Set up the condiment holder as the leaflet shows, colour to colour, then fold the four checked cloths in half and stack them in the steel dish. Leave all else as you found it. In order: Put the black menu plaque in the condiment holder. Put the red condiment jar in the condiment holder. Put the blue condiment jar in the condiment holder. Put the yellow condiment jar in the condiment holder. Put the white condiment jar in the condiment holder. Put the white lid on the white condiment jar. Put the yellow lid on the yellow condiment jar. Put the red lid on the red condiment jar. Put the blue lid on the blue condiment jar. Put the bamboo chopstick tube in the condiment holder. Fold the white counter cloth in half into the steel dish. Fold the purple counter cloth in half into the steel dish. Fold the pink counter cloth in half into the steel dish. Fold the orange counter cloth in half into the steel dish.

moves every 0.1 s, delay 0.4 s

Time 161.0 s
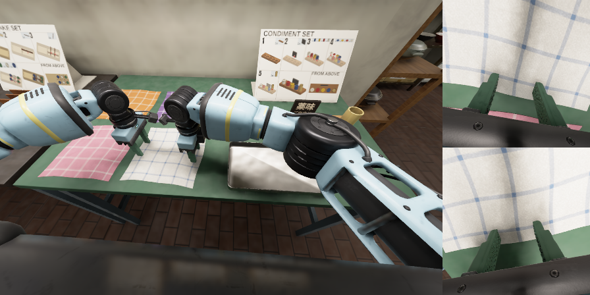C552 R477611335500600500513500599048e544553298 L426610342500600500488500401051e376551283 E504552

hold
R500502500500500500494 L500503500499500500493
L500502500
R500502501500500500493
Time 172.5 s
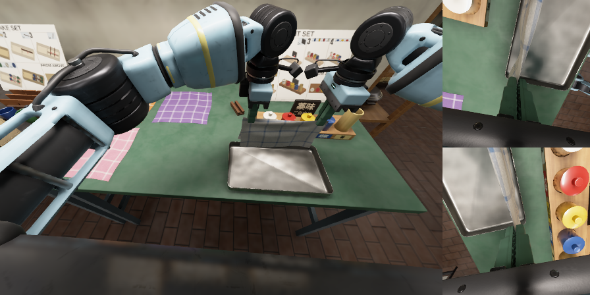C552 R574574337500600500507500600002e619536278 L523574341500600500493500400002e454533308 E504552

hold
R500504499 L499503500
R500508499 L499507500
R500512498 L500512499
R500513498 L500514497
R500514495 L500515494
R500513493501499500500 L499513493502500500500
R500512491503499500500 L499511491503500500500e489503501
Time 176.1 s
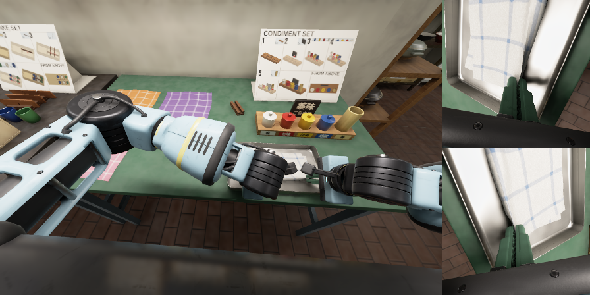C552 R572608308503589545506455589002e638551249 L520608311503589545494545411002e446548309 E504552

hold
hold
R500499501501500500515 L500499501500500500515
R500497502 L500497502
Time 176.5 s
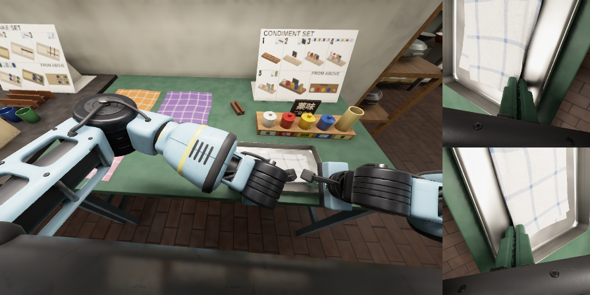C552 R572610306503589546506453588002e638552247 L521610309503588547494547412002e447550309 E504552

R500498502
hold
hold
R500499499499500500500 L500500500
R500496497498500500500 L499496498498500500500
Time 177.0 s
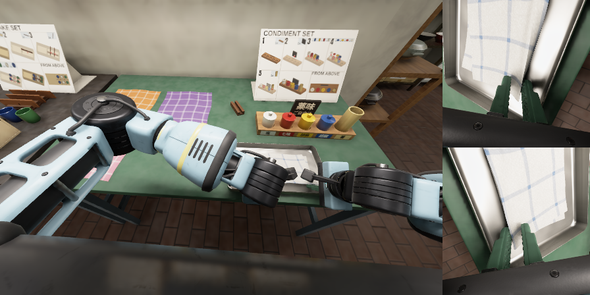C552 R572609307503588547506453588017e638552247 L521609310503588547495547412017e447549309 E504552

R500490496496500500500 L499491495495500500500
R500483495493500500500 L500482495493500500500
R501477497491500500500 L500476497491500501500
R501475502489500501500 L500474503490500501500e496486501
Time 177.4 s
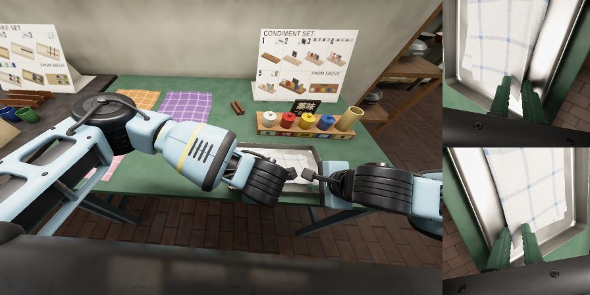C552 R572609306503589546506454588017e638552247 L520609310503588547494547412017e446549309 E504552

R501475508488500501500 L501475508489500501500e495487501
R501476512488500500500 L501475511488500501500e495488501
R500477513488500500500 L501476512488500501500
R500476513488500500500 L501476513488500500500
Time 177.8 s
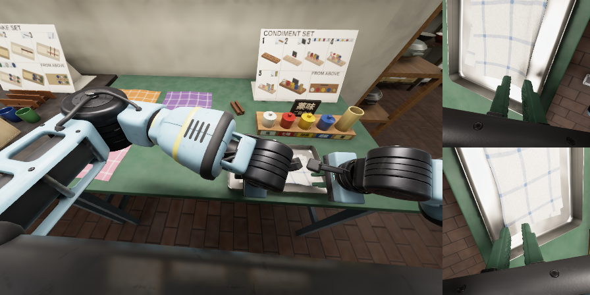C552 R572601305502593537506463593017e638549249 L520601308502593536494536407017e445546309 E504552

R501476512489500500500 L501477513489500500500
R501481510491500500500e493489514 L500481511491500501500
R501487507493500500500 L501486507494500501500
R501493504 L501493503497500500500
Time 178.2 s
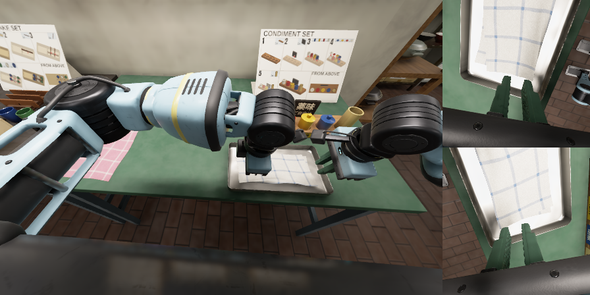C552 R572591310501598519506481598017e635544256 L521590313501598520494520402017e443541310 E504552

L500497502499500500500
R500500500500501500500
L500500500
hold
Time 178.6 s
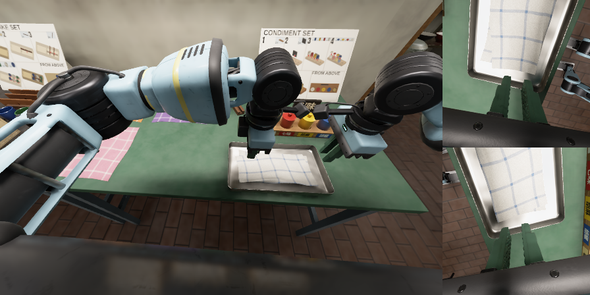C552 R572582313501600507506493600017e632539263 L521582317501600507493507400017e444539309 E504552

L500501500
L498505503
L495510508499500500497
L492515513498500500500
L490519517497500500500
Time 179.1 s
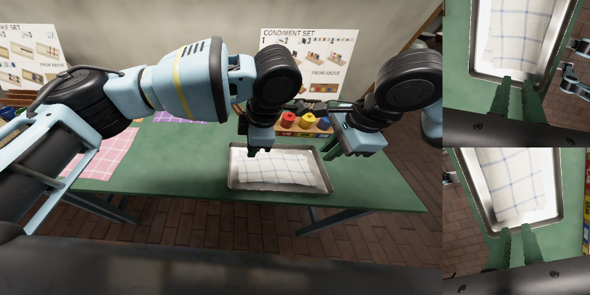C552 R572582314501600507507493600017e631539263 L521582317500600507493507400017e444538310 E504552

L488521518497500500500e491509500
L488521518498500500500e492507500
L490522516498500500500
L491524513498500500500
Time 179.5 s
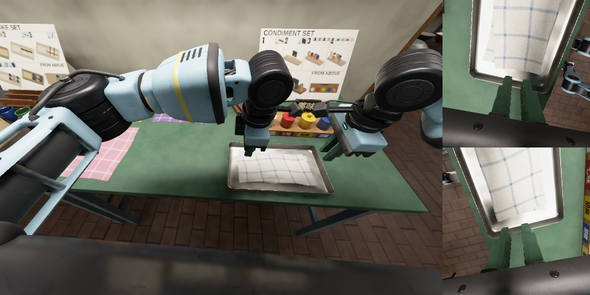C552 R572582314501600507507493600017e631539263 L519585319500600506493506400014e442541310 E504552

R500500500 L495525509498500500500
L497527505
L500523502
L500516500
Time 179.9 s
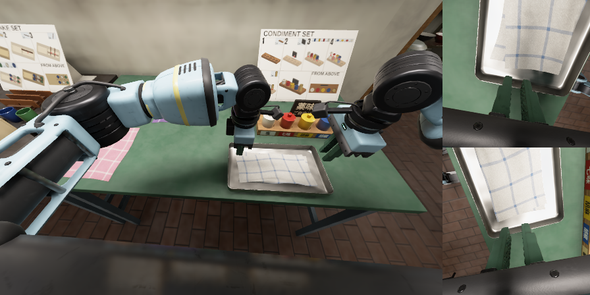C552 R572583314501600507507493600017e631539263 L514596328500600501493501400014e439545310 E504552

L500508499
hold
hold
L501503498
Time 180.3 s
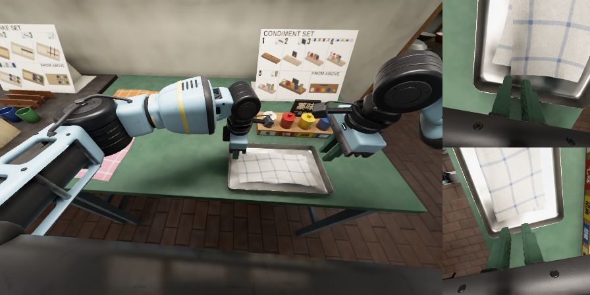C552 R572583314501600507507493600017e631539263 L513605330500600499493499400014e438551309 E504552

L502506496
L501506496
L500505498
L500504500
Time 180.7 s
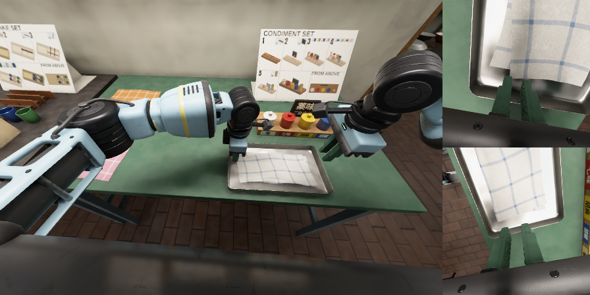C552 R572583314501600507507493600017e631539263 L513609330500600500493500400014e438553309 E504552

L500503500500500500497
hold
hold
hold
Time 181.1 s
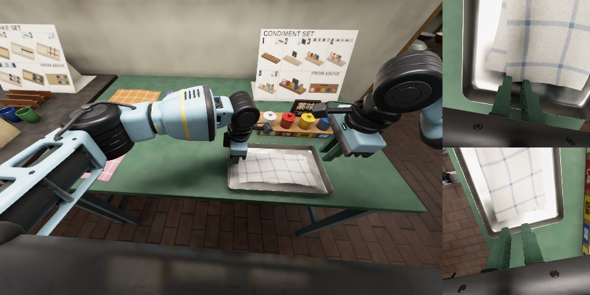C552 R572583314501600507507493600017e631539263 L513611329500600500493500400014e438554309 E504552

L499503500
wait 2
L500502500
L500501500
L500501502
L500501503
L500501504
L500501505
L500501505
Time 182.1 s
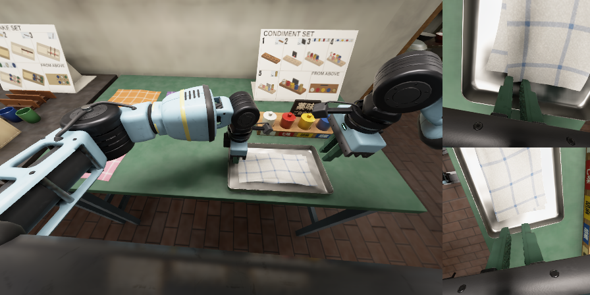C552 R572583314501600507507493600017e631539263 L513611329500600500493500400011e438554309 E504552

L500501505
L500501505
L500501504
hold
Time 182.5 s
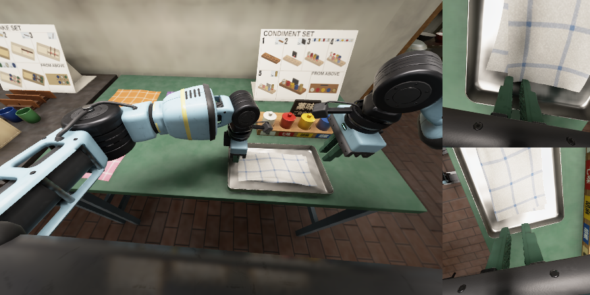C552 R572583314501600507507493600017e631539263 L513611330500600500493500400011e439554309 E504552

L500501501
hold
hold
L500501499
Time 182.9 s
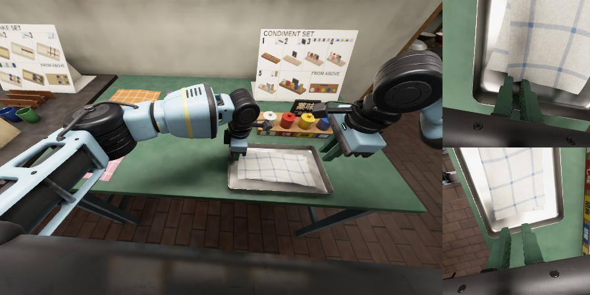C552 R572583314501600507507493600017e631539263 L513611332500600500493500400011e440554309 E504552

L499501498
L499501496
L499501495
L500501495
L500501496
L500501496
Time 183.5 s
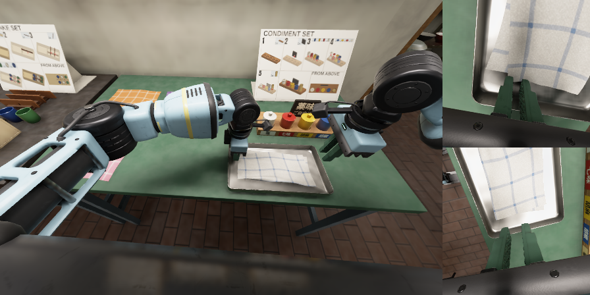C552 R572583314501600507507493600017e631539263 L514611332500600500493500400011e440554309 E504552

L499501495
Le498497500
L500500498
L500498499
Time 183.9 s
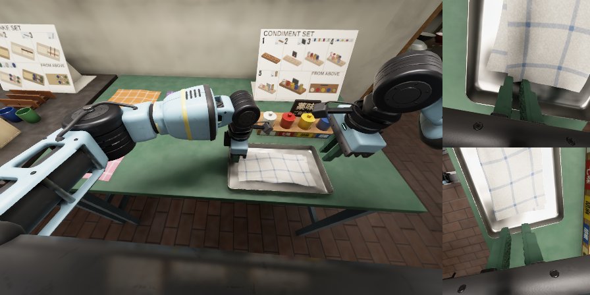C552 R572583314501600507507493600017e631539263 L513611330500600500493500400011e439554309 E504552

L500495499
L498490500
L497487501
L496487501
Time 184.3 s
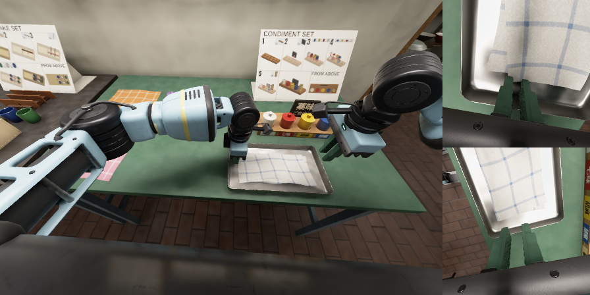C552 R572583314501600507507493600017e631539263 L513611329500600500493500400011e438554309 E504552

L497488500
L499493500
hold
L500500500
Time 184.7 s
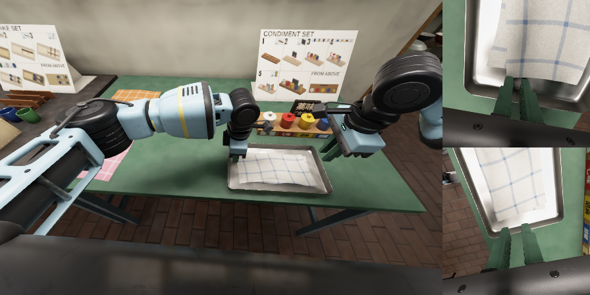C552 R572583314501600507507493600017e631539263 L513608329500600500493500400011e438552309 E504552

hold
L500501500
L500507501
L500513502
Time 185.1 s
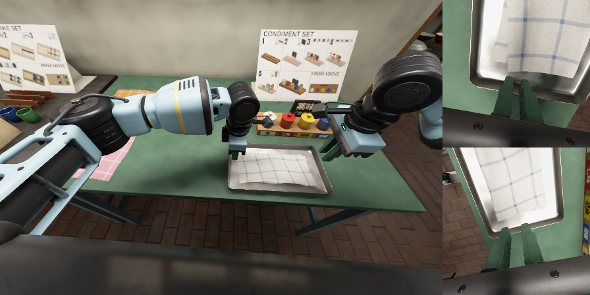C552 R572583314501600507507493600017e631539263 L512604329500600500493500400011e437551309 E504552

L500514502
L501512501
L501509500
L500506499
L499504500
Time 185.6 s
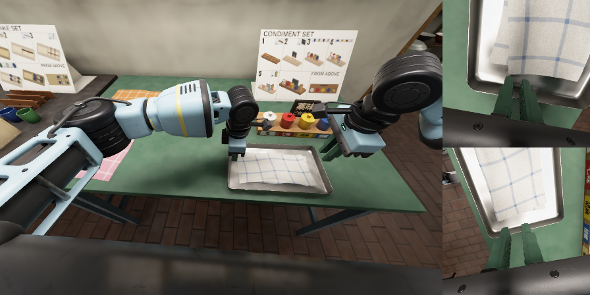C552 R572583314501600507507493600017e631539263 L512608329500600500493500400011e437552309 E504552

L499504500
hold
hold
L500499500
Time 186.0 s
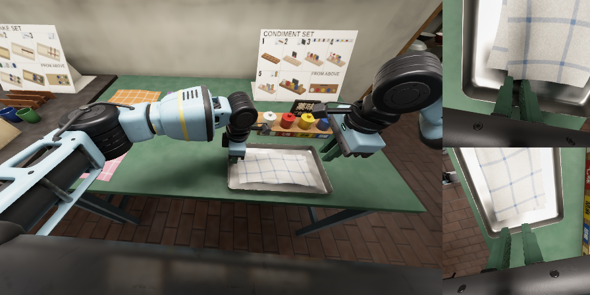C552 R572583314501600507507493600017e631539263 L512611329500600500493500400011e437554309 E504552

L500496500500500500513
L500495498
L500496495500500500521
L501498494
L502500495
L502503497
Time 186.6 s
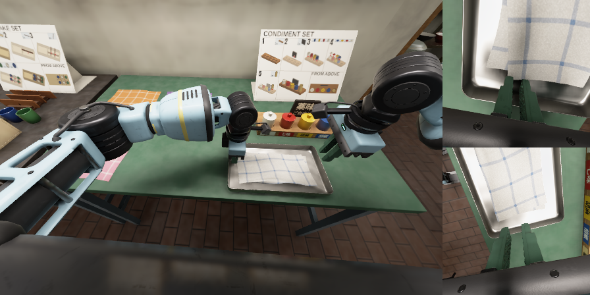C552 R572583314501600507507493600017e631539263 L512611329500600500493500400012e437554309 E504552

L501505499
L500505500
L500503500
L500502500
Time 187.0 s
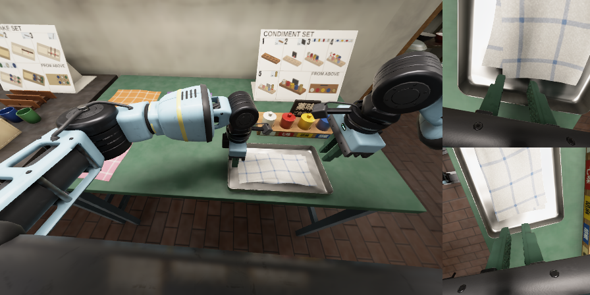C552 R572583314501600507507493600017e631539263 L512610327500600500493500400033e437554309 E504552

L500502500500500501493
hold
L499502500500500500500
hold
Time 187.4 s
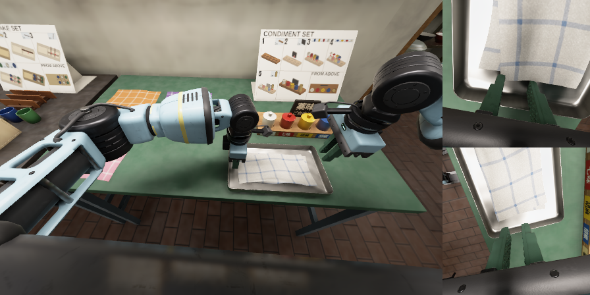C552 R572583314501600507507493600017e631539263 L513611327500600500493500400033e437555309 E504552

hold
L500502500500500500495
hold
hold
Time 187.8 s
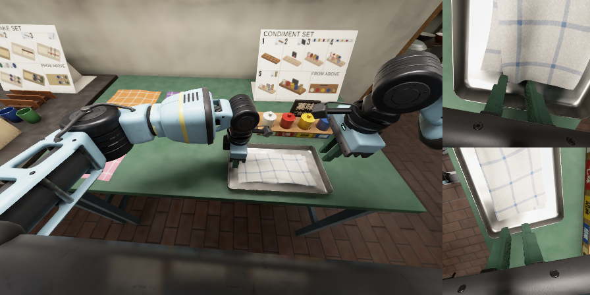C552 R572583314501600507507493600017e631539263 L513611327500600500493500400026e437555309 E504552

L499502500499500501495
hold
hold
hold
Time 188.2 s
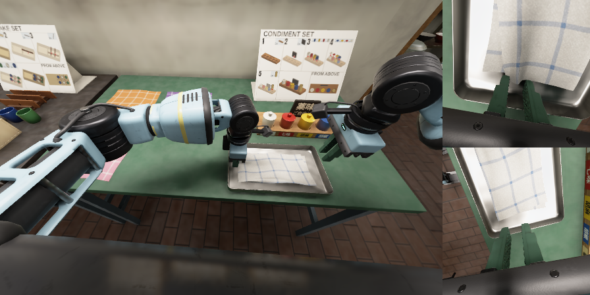C552 R572583314501600507507493600017e631539263 L513611327501600500493501400021e437555309 E504552

L500502500500500500495
hold
hold
hold
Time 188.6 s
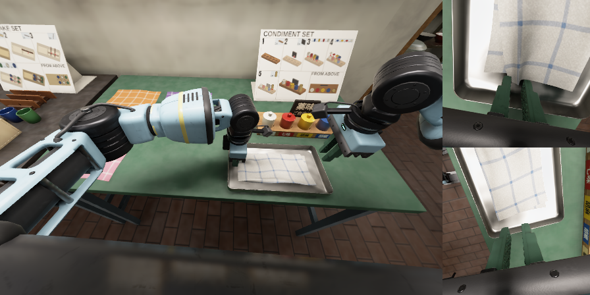C552 R572583314501600507507493600017e631539263 L513611327500600500493500400016e437555309 E504552

L499502499500500500496
hold
L500502500500500501503
Le502496501
L499502500500500500497
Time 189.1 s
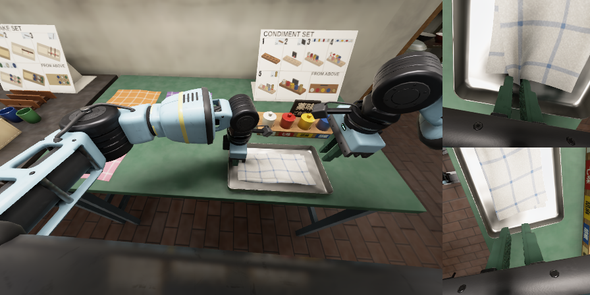C552 R572583314501600507507493600017e631539263 L513611327500600500493500400006e437555309 E504552

hold
hold
L500502500
L500502500499500501497
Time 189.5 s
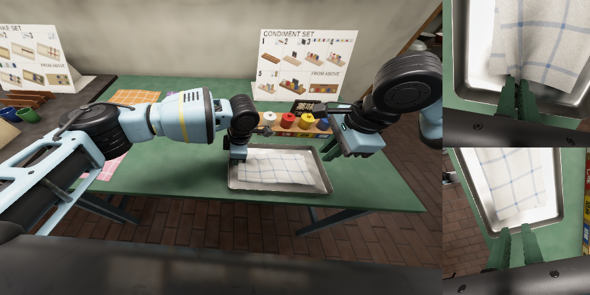C552 R572583314501600507507493600017e631539263 L513611327500600500493500400007e438554309 E504552

hold
L500502500500500500500
L500502500500500500504
hold
